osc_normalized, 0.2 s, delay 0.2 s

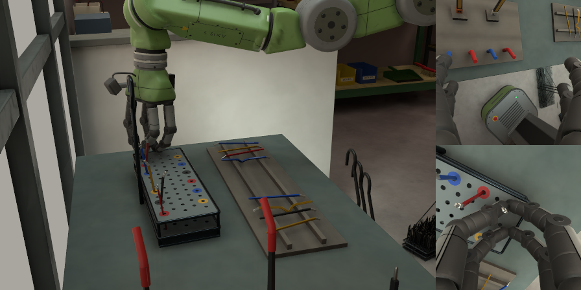R 577 -604 61, 11 -1 -99, -1 -100 1, 0, tips 18 -7 147, 18 8 147, -18 6 147, -18 -7 146. L 602 37 140, 11 -58 -81, -59 -70 41, 126, tips 18 74 147, 18 -74 147, -18 -74 147, -18 74 147. Base. Camera 1067 92 394, -64 -67 -37, -71 70 -3

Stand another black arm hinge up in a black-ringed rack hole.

[0.000, 0.000, 0.000, 0.000, 0.000, 0.000, 0.92, 0.000, -0.014, 0.001, 0.000, 0.012, 0.004, 0.000, 0.014, 0.001, 0.000, -0.014, 0.001, 0.000, 0.000, 0.000, 0.000, 0.000, 0.000, -1.00, 0.000, 0.000, 0.000, 0.000, 0.000, 0.000, 0.000, 0.000, 0.000, 0.000, 0.000, 0.000, 0.000, 0.000, 0.000]
